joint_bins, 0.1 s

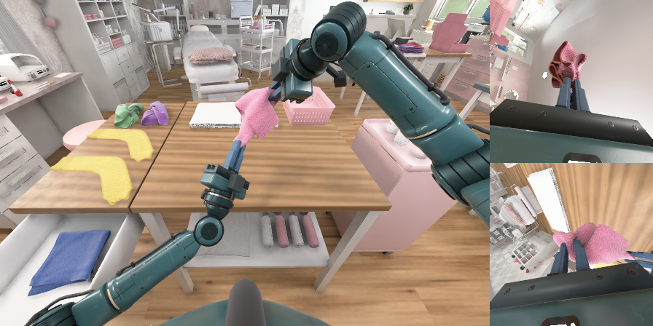R joints 79 26 -52 95 55 -83 -43, 604 -73 1100, 66 32 -68, -71 -1 -70, 13. L joints 22 20 -52 105 84 37 -127, 516 16 995, 81 -30 50, -23 62 75, 6. Torso joints 343. Base. Head 0 40. Camera 114 0 1281, 77 0 -64, 0 -100 0

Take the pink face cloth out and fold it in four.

128 128 128 128 128 128 128 18 126 130 134 137 148 120 111 16 128 128 128 128 128 128
